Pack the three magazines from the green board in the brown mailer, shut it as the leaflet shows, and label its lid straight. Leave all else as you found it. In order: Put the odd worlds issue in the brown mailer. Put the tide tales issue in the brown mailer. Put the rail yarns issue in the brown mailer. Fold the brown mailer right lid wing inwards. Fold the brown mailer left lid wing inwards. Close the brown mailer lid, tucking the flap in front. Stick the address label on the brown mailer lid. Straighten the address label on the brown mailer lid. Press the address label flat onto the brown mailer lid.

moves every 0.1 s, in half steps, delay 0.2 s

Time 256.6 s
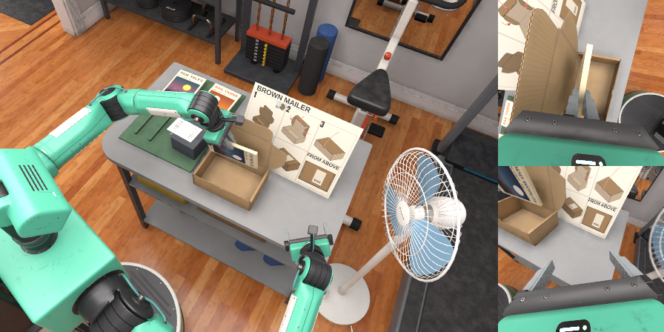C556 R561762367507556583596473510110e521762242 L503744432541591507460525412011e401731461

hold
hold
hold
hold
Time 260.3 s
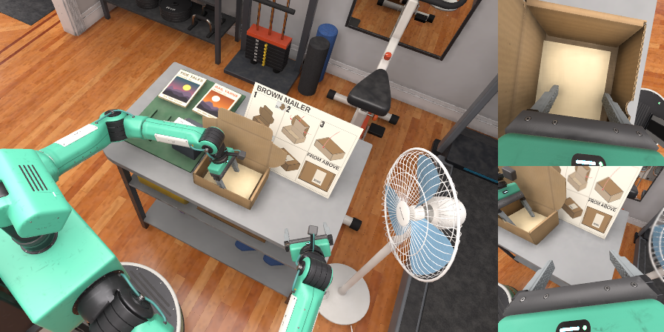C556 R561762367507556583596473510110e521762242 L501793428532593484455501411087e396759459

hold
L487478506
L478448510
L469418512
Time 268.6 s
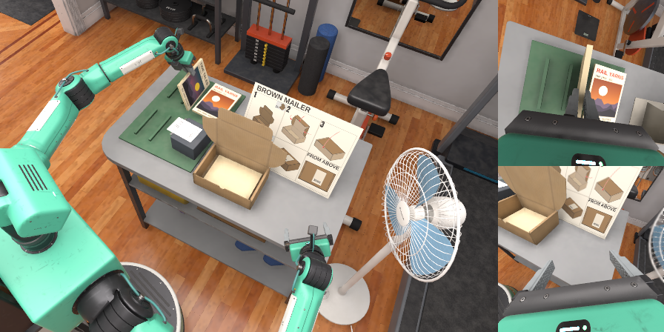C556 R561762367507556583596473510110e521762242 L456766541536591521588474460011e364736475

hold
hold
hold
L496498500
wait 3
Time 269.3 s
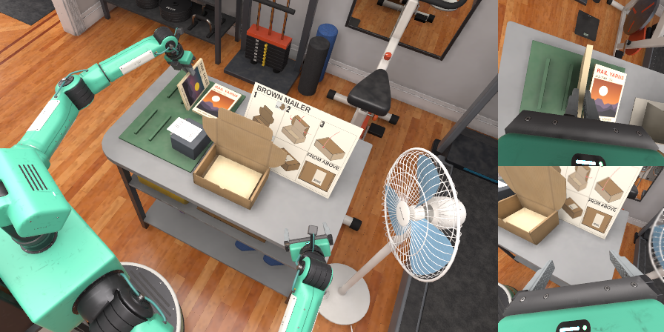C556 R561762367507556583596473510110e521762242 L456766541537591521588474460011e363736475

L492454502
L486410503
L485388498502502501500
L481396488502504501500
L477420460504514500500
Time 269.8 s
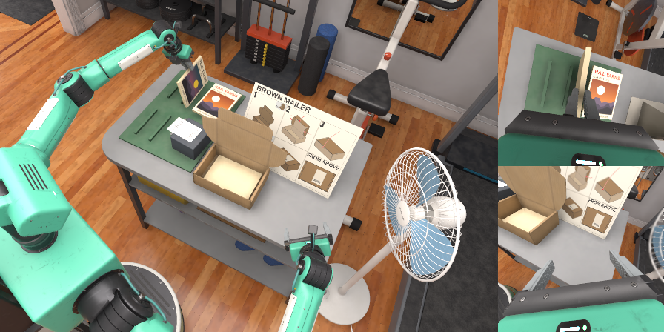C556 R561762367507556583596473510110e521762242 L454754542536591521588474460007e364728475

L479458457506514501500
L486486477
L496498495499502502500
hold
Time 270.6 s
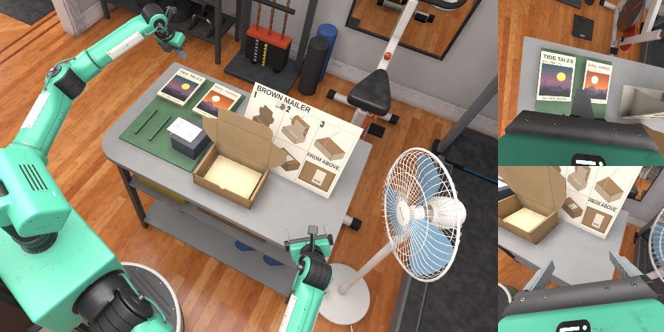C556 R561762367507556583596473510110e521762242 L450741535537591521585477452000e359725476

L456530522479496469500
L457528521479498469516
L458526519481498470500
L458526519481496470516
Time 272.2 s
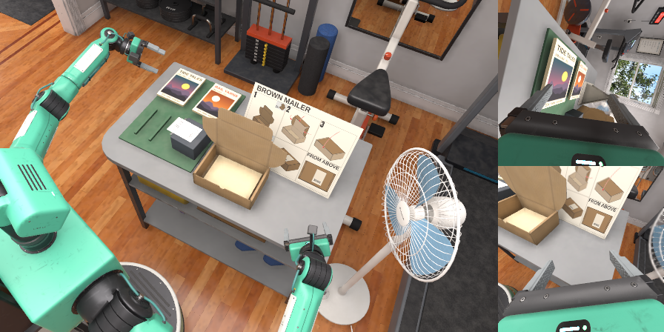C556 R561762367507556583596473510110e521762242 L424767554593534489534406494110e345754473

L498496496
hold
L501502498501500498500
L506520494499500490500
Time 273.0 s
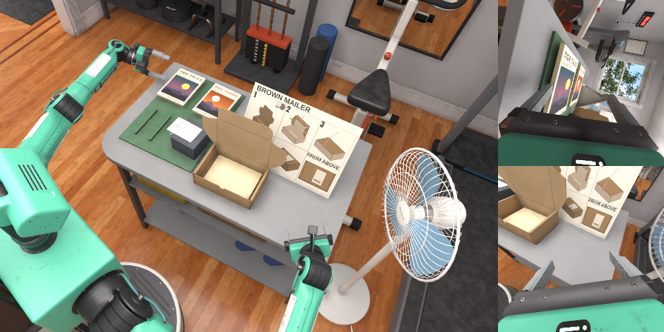C556 R561762367507556583596473510110e521762242 L428776556597523489523403498110e351758472

L515502488
L517500487
L517496487502500501486
L516484489510500511500
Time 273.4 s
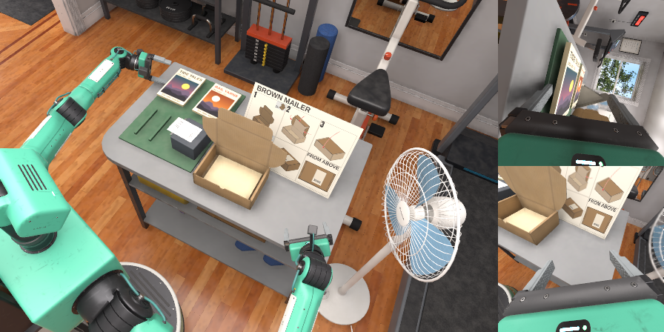C556 R561762367507556583596473510110e521762242 L431779554597521489521402497110e351760471

L516470486519502519486
L515464483523502524500
L516466486523502528487
L519470488522502530500
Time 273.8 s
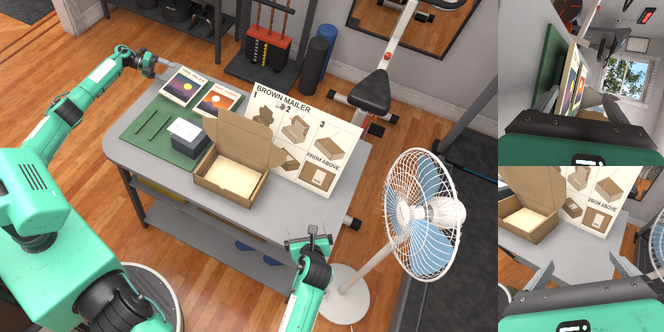C556 R561762367507556583596473510110e521762242 L435775551594532490530405488082e345759471

L520474486518502532489
L523476486516500531500
L523476486516500531492
L523480486518500532500
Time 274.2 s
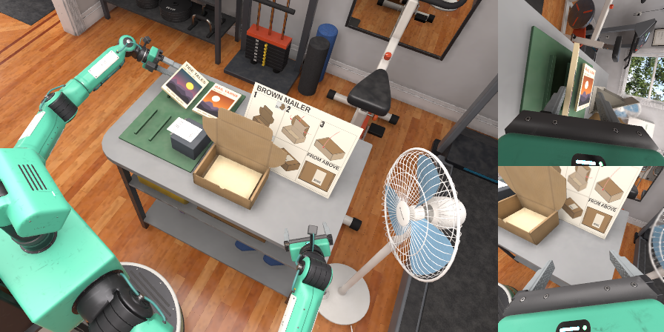C556 R561762367507556583596473510110e521762242 L440770549584553495551418474058e344752473

L523480486518500532492
L526482485515500533500
L526484485515500533495
L528486484518500532500
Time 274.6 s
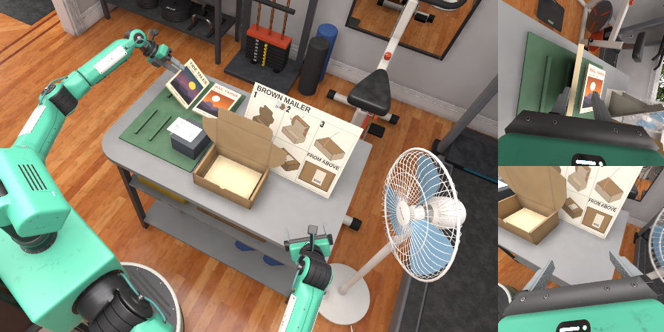C556 R561762367507556583596473510110e521762242 L445766546569572504568436465042e348744475

L527488483518500532495
L528488482516500531500
L528490484514500530500
L521502492511500521500
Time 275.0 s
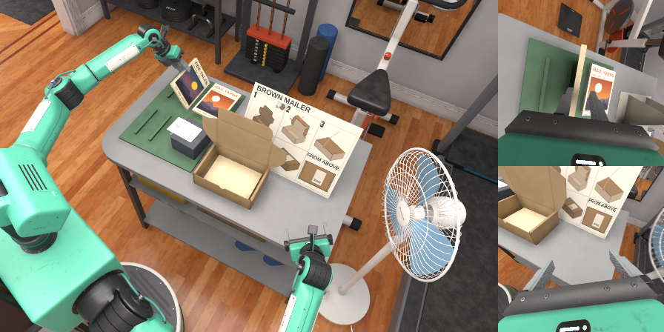C556 R561762367507556583596473510110e521762242 L451764543550586513581459459033e357736476

L514514499505500510488
L502516504501500506500
L495506504502500504480
L489500503
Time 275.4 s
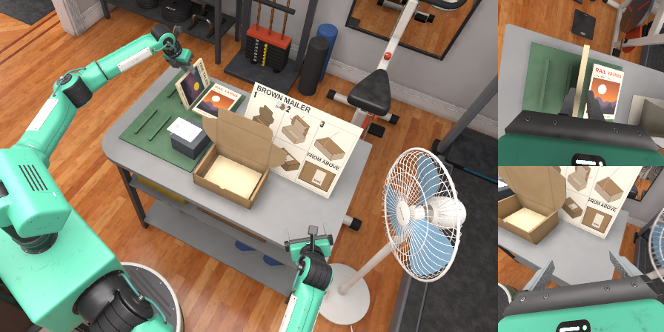C556 R561762367507556583596473510110e521762242 L456766542538590519586473457021e364734475

L487500502
hold
hold
hold
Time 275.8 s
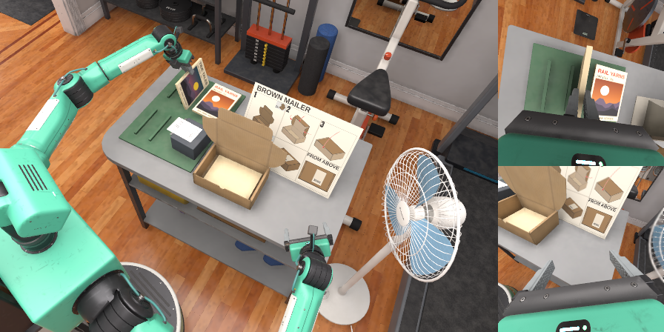C556 R561762367507556583596473510110e521762242 L454766543537591520586474457011e362734475

L492456502
L486412503
L485386498501502498500
L484392488503504499500
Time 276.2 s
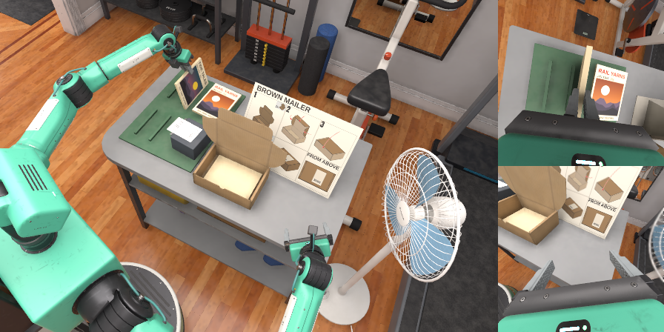C556 R561762367507556582596473510110e521762242 L453760543537591520586474457011e363730475

L477416460506514501500
L470444430508524502500
L467472409508528502500
L468488399508530502500
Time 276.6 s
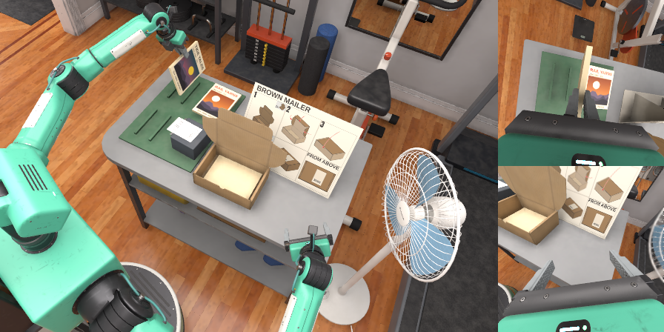C556 R561762367507556583596473510110e521762242 L449741537538590520583477450011e356724476

L469498397510532504500
L469500394510534504500
L469500394510534504500
L469500394510532504500
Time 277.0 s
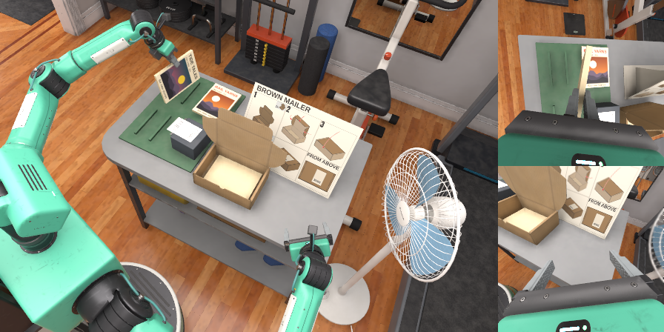C556 R561762367507556583596473510110e521762242 L443738516540590519570484431011e340727476

L469498394510532504500
L470498395510532504500
L478500395510534504500
L485500395511534505500
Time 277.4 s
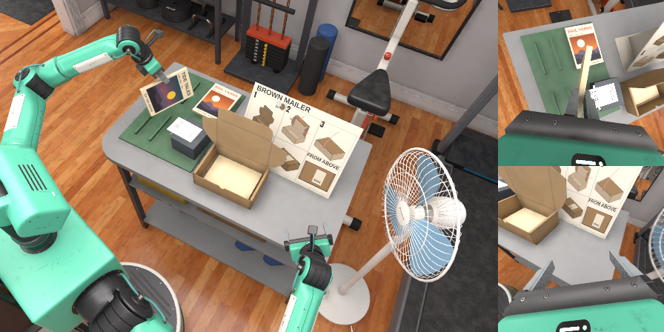C556 R561762367507556583596473510110e521762242 L436738494541590517552492415011e330728474

L497502397511536505500
L511502401511536505500
L530502406511536505500
L546502413511534505500e562492510
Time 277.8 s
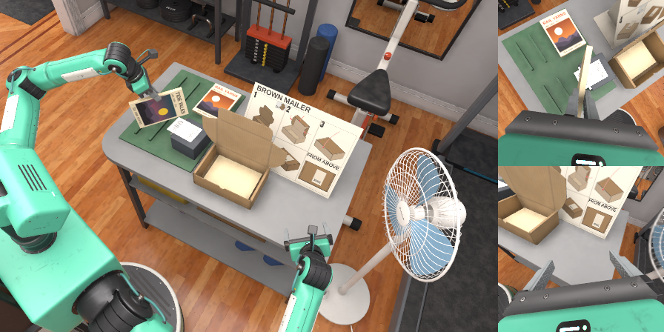C556 R561762367507556583596473510110e521762242 L434739472542590514529502404011e329728474

L565504420510532504500e581492510
L578504430510532504500e595490506
L587504443510530504500
L592504453511526502500
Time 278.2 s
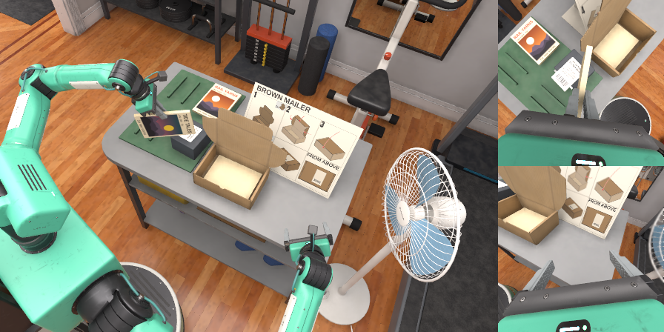C556 R561762367507556583596473510110e521762242 L446740454542590511504510401011e346726476

L595506460509524501500
L597504464509522501500
L598504466509522501500
L596504465509522501500
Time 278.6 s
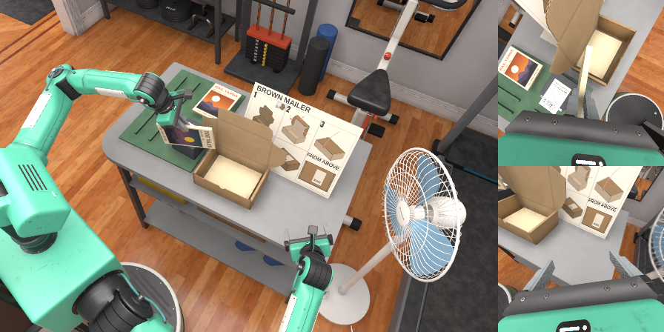C556 R561762367507556583596473510110e521762242 L467741445542590509484517403011e368725474

L596504465506522501500
L595504467508522502500
L597504468509522501500
L592504469507522500500
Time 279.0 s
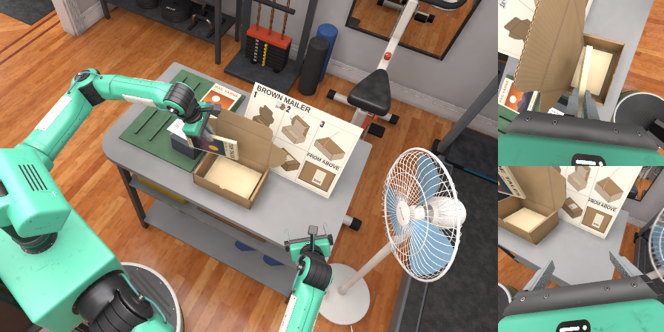C556 R561762367507556583596473510110e521762242 L489743437541591507468522408011e389723467

L554500481506514499500
L515496495
L496496502
hold
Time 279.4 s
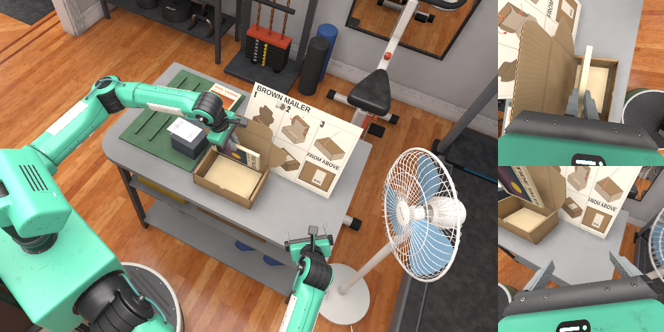C556 R561762367507556583596473510110e521762242 L505744432541591506456526414011e400722462

hold
hold
L499528502509498494500
L499560502518498490500
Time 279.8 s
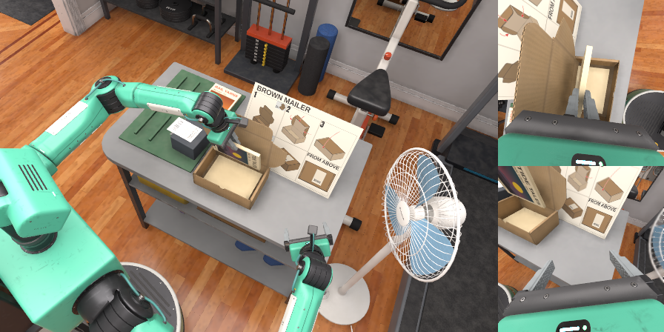C556 R561762367507556583596473510110e521762242 L505744432542591506456526414011e400722462

L498574503522500488500
L500568504519500488500
L499554502512500491500
L497538501509500494500
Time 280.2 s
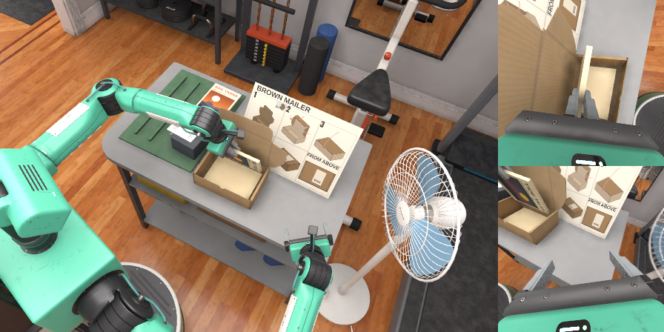C556 R561762367507556583596473510110e521762242 L505755433547587516459538417011e398727463

L499526502507500497500
L497522501506500499500
L492518490507500497500
L486518480508500495510
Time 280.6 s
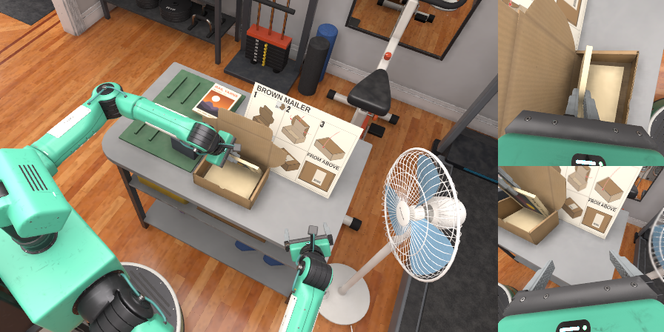C556 R561762367507556583596473510110e521762242 L506765433551583523461546420011e397732464

L484524476504500498509
L485532474500500500503
L485534474
L486536477498500499505
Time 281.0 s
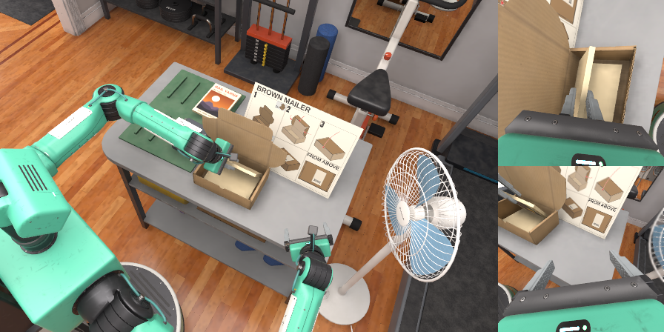C556 R561762367507556583596473510110e521762242 L503771429553581526462550422020e397735463

L488538481497500501500
L491538488492500505507
L494532494481500507500
L497524501474500512511
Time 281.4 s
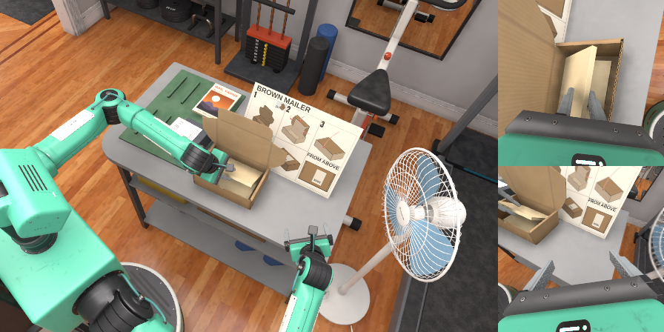C556 R561762367507556583596473510110e521762242 L501779425552582525461549422036e397740463

L500518507470500514500
L503516511470500514518
L505516515470500514500
L504518517470500514520
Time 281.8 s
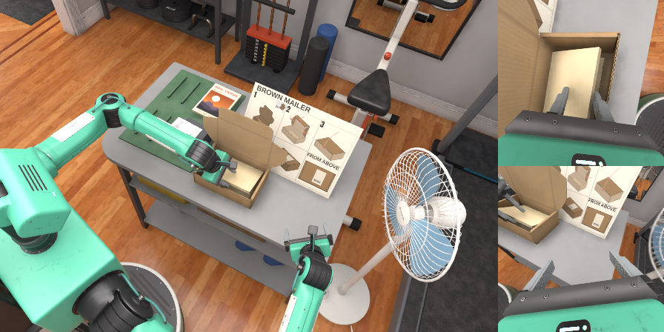C556 R561762367507556583596473510110e521762242 L501785425544589508458529414056e396744463

L501522517471500513500
L498528515477500511500
L498518511487500506500
hold
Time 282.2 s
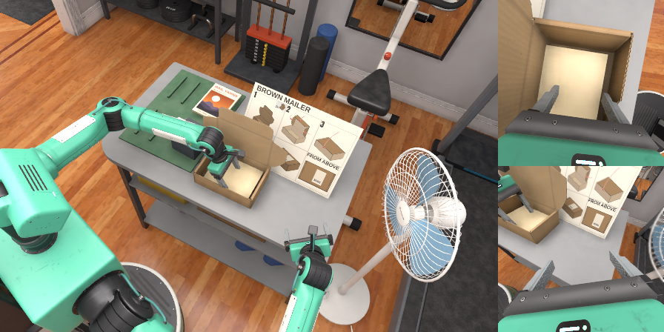C556 R561762367507556583596473510110e521762242 L502789429534593488456505410085e396748462

hold
L497502501
L494498501
L486474503
L477444507
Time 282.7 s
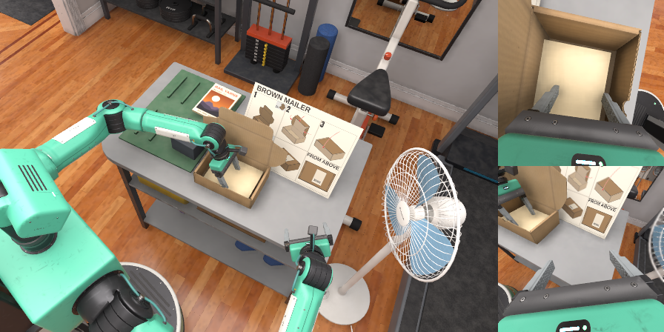C556 R561762367507556583596473510110e521762242 L502791429532593484456500410085e396749462

L465416511500498500500
L452406517498496499500
L436414517492490498500
L420428519485486498503
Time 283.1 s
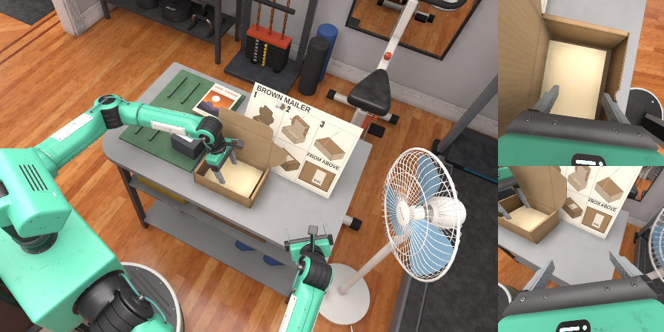C556 R561762367507556583596473510110e521762242 L497778431533593485457500410085e390742466

L411440523482482498500
L409446526480478497503
L407456532477476495500
L408466540475474494506e390502519
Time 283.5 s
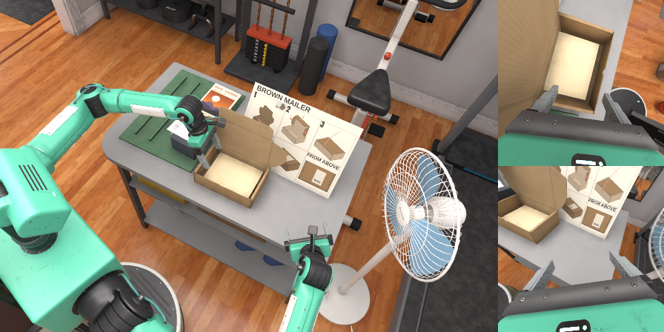C556 R561762367507556583596473510110e521762242 L480763436537591479468492406091e372740473

L413476545474472496500e389506512
L420480547474472496505
L427486549474472496500
L434492554474472496504
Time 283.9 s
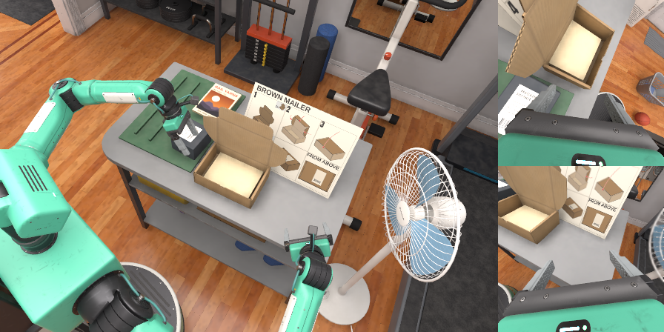C556 R561762367507556583596473510110e521762242 L461756444545585472486476404102e348741476

L446494561473472495500
L459496566475472494503
L472498572475472494500
L483500577475472494500
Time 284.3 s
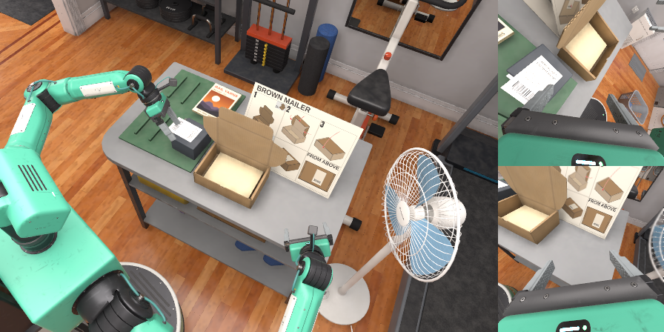C556 R561762367507556583596473510110e521762242 L448754457555577467505457410109e330744473

L498504583474472496500
L509506588476472497500
L519508591475472494500
L525510597475472494500
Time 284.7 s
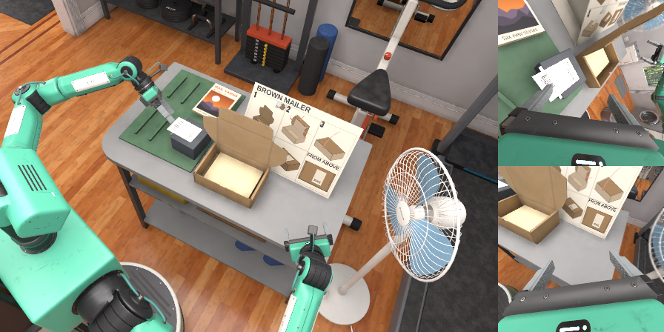C556 R561762367507556583596473510110e521762242 L446755474564568465521441422109e326746472

L528510599477472495500
L531510599477470495500
L531510599477470495500
L530510600477472495500
